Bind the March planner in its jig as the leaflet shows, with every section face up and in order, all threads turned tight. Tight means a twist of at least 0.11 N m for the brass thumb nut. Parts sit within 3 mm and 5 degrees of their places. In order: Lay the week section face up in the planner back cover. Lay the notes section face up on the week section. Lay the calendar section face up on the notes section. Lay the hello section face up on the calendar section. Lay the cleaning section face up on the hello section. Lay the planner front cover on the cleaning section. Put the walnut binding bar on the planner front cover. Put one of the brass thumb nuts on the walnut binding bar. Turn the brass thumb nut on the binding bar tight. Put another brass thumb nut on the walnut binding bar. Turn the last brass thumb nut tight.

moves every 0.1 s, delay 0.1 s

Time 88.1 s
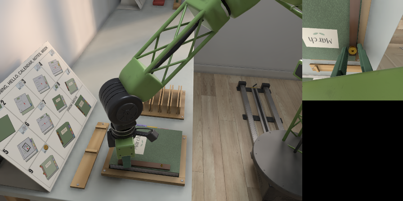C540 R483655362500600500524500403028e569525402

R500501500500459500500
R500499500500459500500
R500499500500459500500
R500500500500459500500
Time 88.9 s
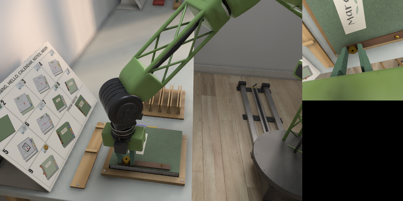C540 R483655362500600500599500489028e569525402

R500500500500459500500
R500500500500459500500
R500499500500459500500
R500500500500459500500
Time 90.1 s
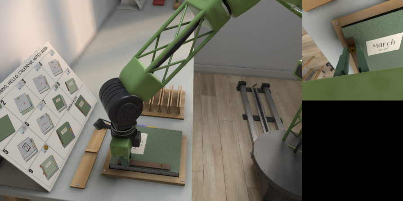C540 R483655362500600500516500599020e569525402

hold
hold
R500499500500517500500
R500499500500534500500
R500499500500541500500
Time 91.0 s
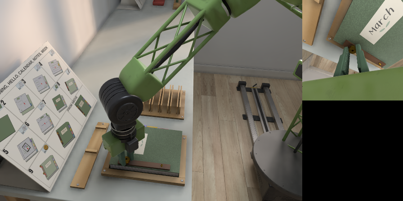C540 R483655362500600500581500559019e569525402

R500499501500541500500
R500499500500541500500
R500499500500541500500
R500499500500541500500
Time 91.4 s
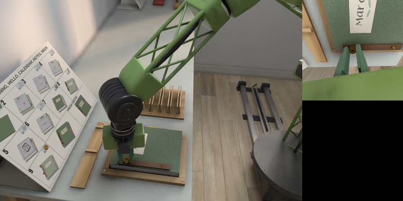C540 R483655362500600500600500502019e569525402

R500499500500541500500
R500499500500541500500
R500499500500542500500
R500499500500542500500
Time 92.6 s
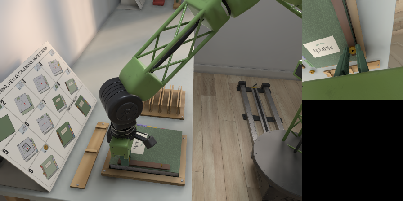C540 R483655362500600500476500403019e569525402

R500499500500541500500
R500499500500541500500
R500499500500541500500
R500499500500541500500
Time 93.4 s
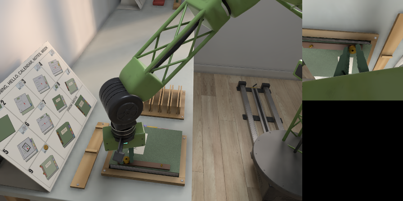C540 R483655362500600500401500489019e569525402

R500499500500542500500
R500499500500541500500
R500499500500541500500
R500499500500541500500
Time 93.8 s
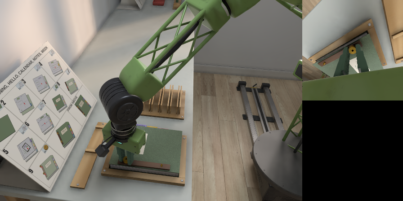C540 R483655362500600500413500548019e569525402

R500499500500538500510
R500499500500524500509
R500499500500509500500
hold
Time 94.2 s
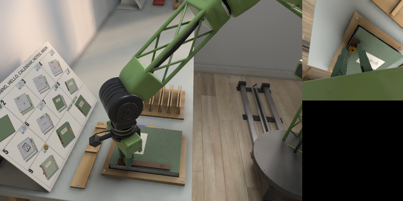C540 R483655362500600500442500581028e569525402

hold
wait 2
R500500500500483500500
R500500500500466500500
R500500500500459500500
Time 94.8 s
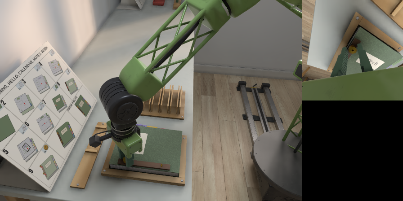C540 R483655362500600500435500576028e569525402

R500500500500459500500
R500500500500459500500
R500500500500459500500
R500500500500459500500
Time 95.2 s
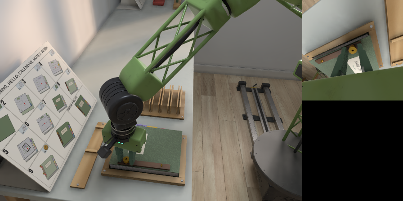C540 R483655362500600500403500525028e569525402

R500500500500459500500
R500500500500459500500
R500500500500459500500
R500500500500459500500
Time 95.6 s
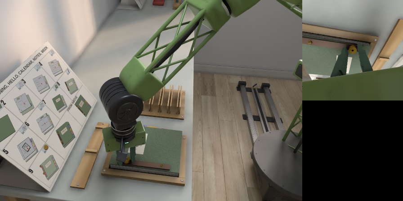C540 R483655362500600500406500465028e569525402

R500500500500459500500
R500500500500459500500
R500500500500459500500
R500500500500459500500
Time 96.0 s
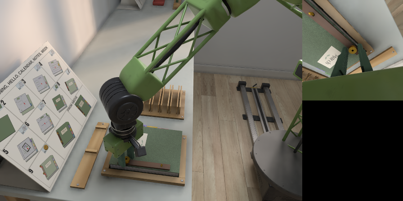C540 R483655362500600500443500418028e569525402

R500500500500459500500
R500500500500459500500
R500500500500459500500
R500500500500459500500
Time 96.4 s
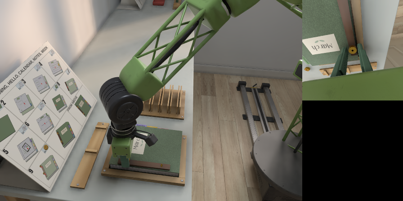C540 R483655362500600500501500400028e569525402

R500500500500459500500
R500500500501459500500
R500500500501459500500
R500500500500459500500
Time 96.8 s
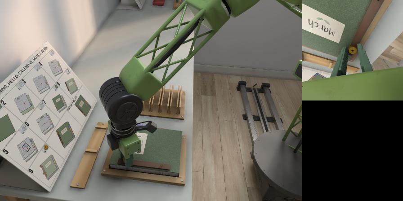C540 R483655362500600500558500418028e569525402

R500500500500458500500
R500500500500458500500
R500500500500459500500
R500500500500459500500
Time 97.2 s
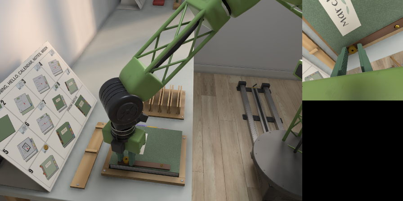C540 R483655362500600500594500467028e569525402

R500500500500459500500
R500500500500459500500
R500500500500459500500
R500500500500459500500
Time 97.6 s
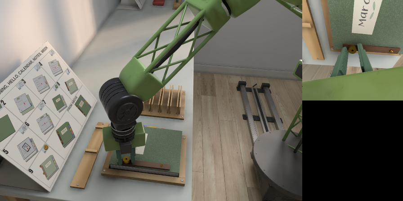C540 R483655362500600500596500527028e569525402

R500500500500459500500
R500500500500459500500
R500500500500459500500
R500500500500459500500
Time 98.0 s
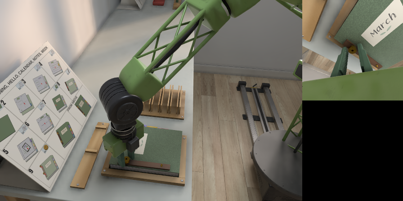C540 R483655362500600500563500577028e569525402

R500500500500462500472
R500500500500476500500
R500500500
hold
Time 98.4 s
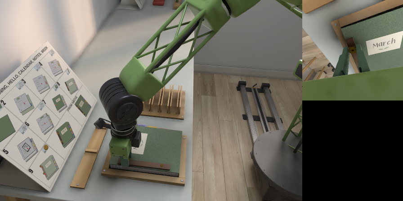C540 R483655362500600500518500598020e569525402

R500500500500500500500
hold
hold
R500500500500517500500
R500500500500534500500
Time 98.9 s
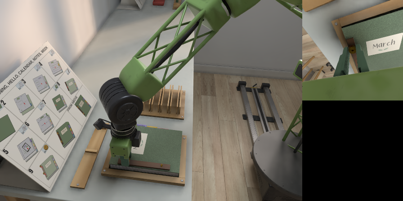C540 R483655362500600500519500598019e569525402

R500500500500541500500
R500500500500541500500
R500500500500541500500
R500500500500541500500
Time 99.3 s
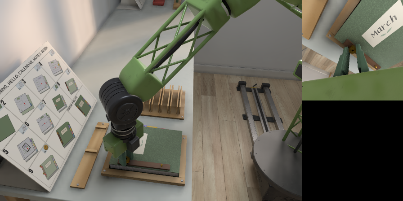C540 R483655362500600500571500570019e569525402

R500500500500541500500
R500500500500541500500
R500500500500541500500
R500500500500541500500
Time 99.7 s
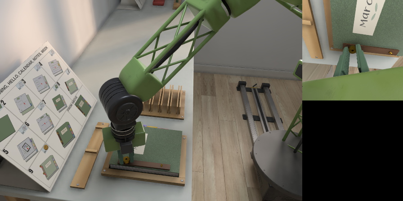C540 R483655362500600500599500517019e569525402

R500500500500541500500
R500500500500541500500
R500500500500542500500
R500500500500542500500
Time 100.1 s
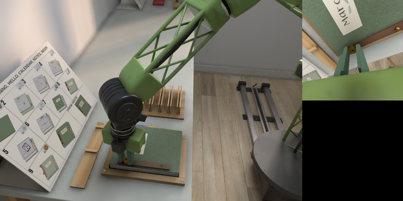C540 R483655362500600500587500450019e569525402

R501500500500541500500
R501500500500541500500
R501500500500541500500
R500500500500541500500
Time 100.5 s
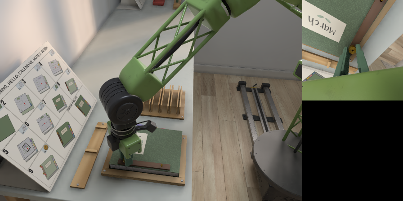C540 R483655362500600500549500413019e569525402

R501500500500541500500
R501500500500541500500
R501500500500541500500
R500500500500541500500
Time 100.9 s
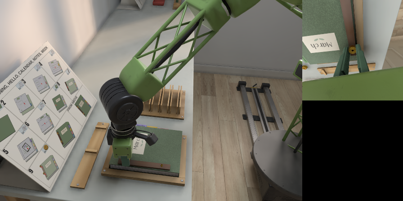C540 R483655362500600500491500400019e569525402

R500500500500541500500
R500500500500541500500
R500500500500541500500
R500500500500541500500
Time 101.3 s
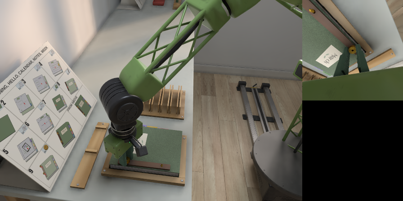C540 R483655362500600500436500424019e569525402

R500500500500541500500
R500500500500541500500
R500500500500541500500
R500500500500541500500
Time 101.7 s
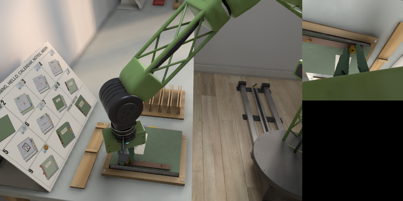C540 R483655362500600500403500474019e569525402

R500500500500542500500
R500500500500542500500
R500500500500541500500
R500500500500541500500
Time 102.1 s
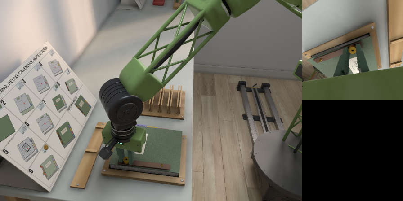C540 R483655362500600500406500535019e569525402

R500500500500541500500
R500500500500538500510
R500500500500524500509
R500500500500509500500
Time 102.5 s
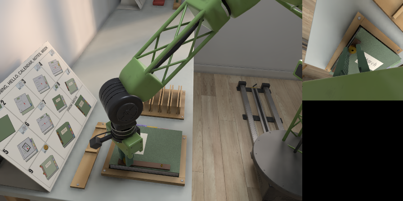C540 R483655362500600500439500579026e569525402

hold
hold
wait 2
R500500500500483500500
R500500500500467500500
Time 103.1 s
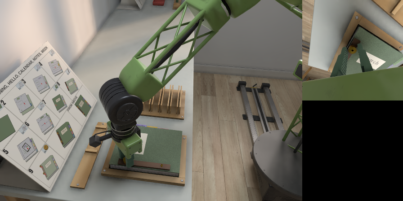C540 R483655362500600500440500580029e569525402

R500500500500460500500
R500500500500459500500
R500500500500459500500
R500500500500460500500
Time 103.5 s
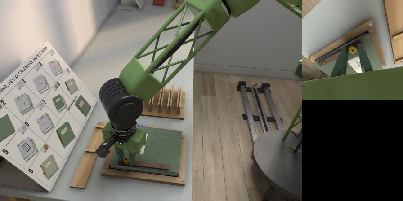C540 R483655362500600500406500533029e569525402

R500500500500460500500
R500500500500460500500
R500500500500459500500
R500500500500459500500
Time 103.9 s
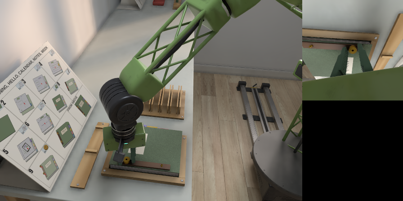C540 R483655362500600500403500474029e569525402

R500500500500460500500
R500500500500460500500
R500500500500459499500
R500500500500459499500
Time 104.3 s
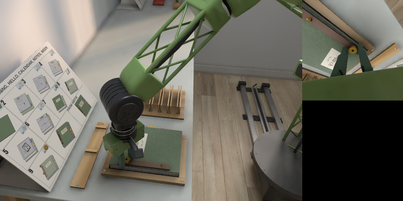C540 R483655362500600500441500419029e569525402

R499500500500460500500
R500499500500460500500
R500500500500459500500
R500500500500459500500
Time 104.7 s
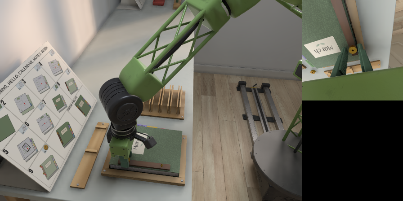C540 R483655362500600500490500401029e569525402

R500500500500460500500
R500500500500460500500
R500500500500459500500
R500500500500459500500
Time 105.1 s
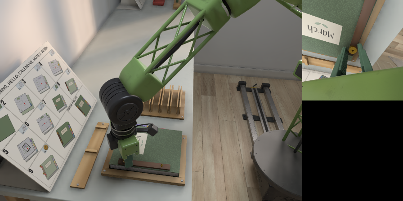C540 R483655362500600500555500416029e569525402

R500500500500460500500
R500500500500460500500
R500500500500460500500
R500500500500459500500
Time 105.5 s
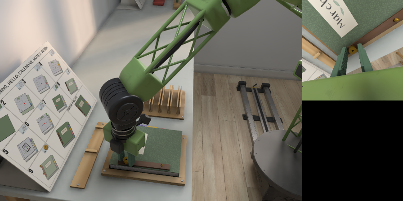C540 R483655362500600500589500455029e569525402

R500500500500459500500
R500500500500460500500
R500500500500460500500
R500500500500459500500
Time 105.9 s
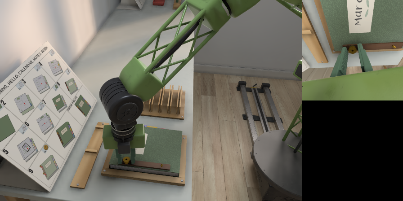C540 R483655362500600500598500521029e569525402

R500500500500459500500
R500500500500460500500
R500500500500460500500
R500500500500459500500
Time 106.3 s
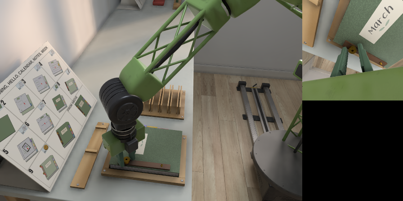C540 R483655362500600500574500567029e569525402

R500500500500459500500
R500500500500460500500
R500500500500460500500
R500500500500464500472
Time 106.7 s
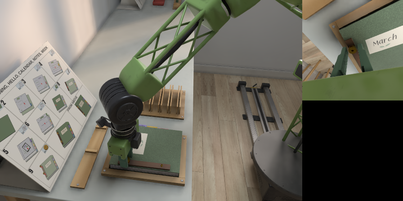C540 R483655362500600500523500597029e569525402

R500500500500479500500
hold
hold
hold
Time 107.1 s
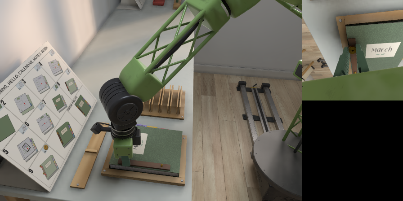C540 R483655362500600500497500600019e569525402

hold
hold
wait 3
R500498500500517500500
R500498500500534500500
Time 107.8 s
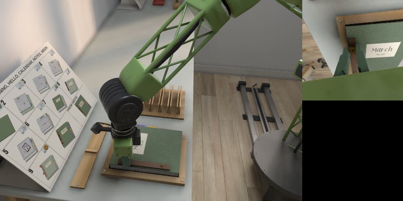C540 R483655362500600500500500600019e569525402

R500499500500540500500
R500499500500540500500
R501499500500540500500
R501499500500541500500
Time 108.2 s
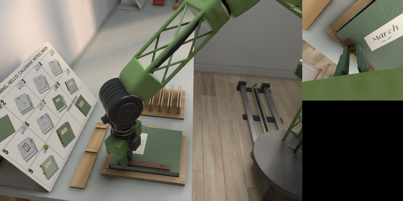C540 R483655362500600500556500583019e569525402

R500499501500541500500
R500499501500541500500
R501499500500540500500
R501499500500540500500
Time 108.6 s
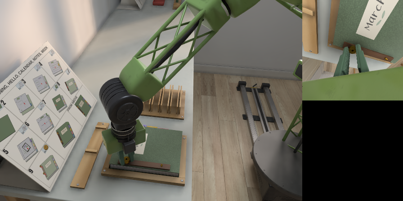C540 R483655362500600500593500537019e569525402

R501499500500541500500
R501499501500541500500
R501499501500540500500
R501499501500540499500
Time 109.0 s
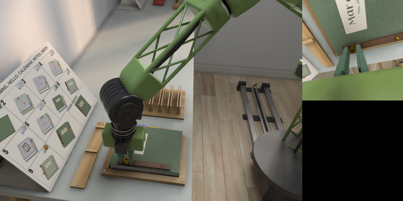C540 R483655362500600500597500478019e569525402

R501499500500541499500
R501499500500541500500
R501499500500540500500
R501499501500540500500
